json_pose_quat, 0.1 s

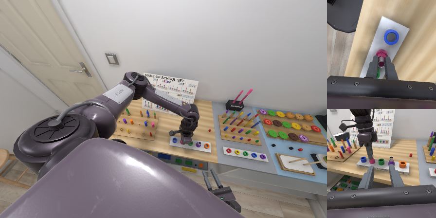R 302 -104 143, 71 67 -22, 69 -73 0, 33. L 416 84 63, -1 0 -100, 76 65 -1, 15. Base. Head 34 53. Camera 117 40 769, 50 34 -80, 55 -83 0
{"right": {"position": [0.302, -0.104, 0.143], "rotation": [0.232, -0.726, -0.288, -0.579], "gripper": 0.033}, "left": {"position": [0.416, 0.084, 0.063], "rotation": [0.002, -0.416, -0.909, 0.003], "gripper": 0.015}, "base": [0.000, 0.000, 0.000], "head": [0.587, 0.921]}

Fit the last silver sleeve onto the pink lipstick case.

{"right": {"rotation": [0.231, -0.726, -0.289, -0.579]}, "left": {"position": [0.415, 0.084, 0.063], "rotation": [0.005, -0.416, -0.909, 0.003], "gripper": 0.029}}
